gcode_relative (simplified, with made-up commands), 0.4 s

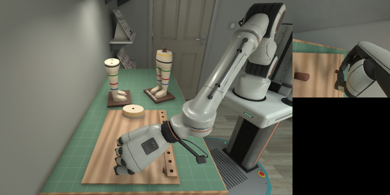R 836 120 41, 25 -63 -74, 94 35 2, 0, tips 25 52 155, 26 77 157, 9 63 92, -14 60 82, -30 59 75. Base. Camera 910 464 492, -34 -80 -50, -92 39 1

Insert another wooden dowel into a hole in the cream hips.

G91 G1 X0.3 Y-0.4 Z-3.6 A-12.4 B-4.5 C0.1 S0.1
